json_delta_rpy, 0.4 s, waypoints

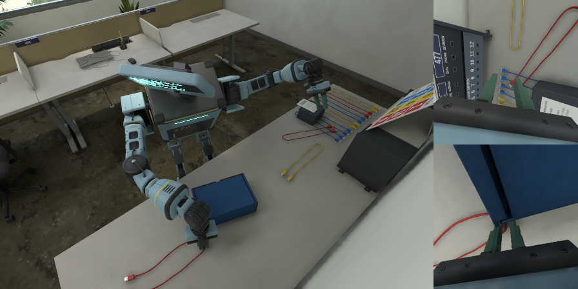R 703 -122 14, 16 -4 -99, 12 99 -2, 17. L 323 660 179, 61 9 -79, -78 -12 -61, 34. Base. Camera 992 -138 912, -64 20 -74, 34 94 -4

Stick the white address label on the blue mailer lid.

{"right": {"position": {"x": -7.5, "y": -9.0, "z": 52.0}, "rotation": {"roll": 0.4, "pitch": -0.3, "yaw": -1.4}}, "left": {"position": {"x": 0.0, "y": 0.1, "z": -0.1}}, "base": {"forward": -0.1, "left": 0.1, "turn_left": 0.0}}
